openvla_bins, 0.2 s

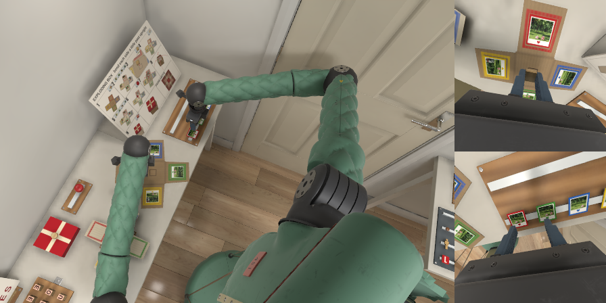R -130 -126 1350, -12 38 92, 37 -84 40, 56. L -321 69 1245, -12 39 91, -1 -92 39, 21. Base. Camera 2076, 12 -38 -92

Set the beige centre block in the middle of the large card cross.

128 128 128 128 128 128 130 139 129 146 129 124 120 37 128 128 128
